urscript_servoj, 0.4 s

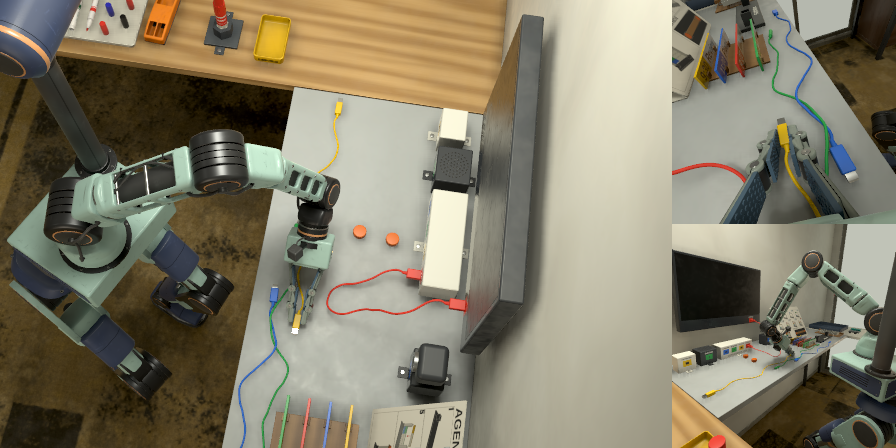R joints -33 49 14 107 119 -69 159, 444 134 22, 29 -70 -65, -93 -38 0, 14. Torso joints 314. Base. Camera 735 -241 1721, -18 32 -93, 83 56 3
servoj([-0.5780, 0.8480, 0.2499, 1.8704, 2.0791, -1.2127, 2.7699])
rq_move(230)
set_torso([0.314])
set_base([0.000, 0.000, 0.0000])

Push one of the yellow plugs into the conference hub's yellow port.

servoj([-0.5877, 0.7343, 0.2678, 1.9673, 2.0153, -1.1841, 2.7102])
rq_move(254)
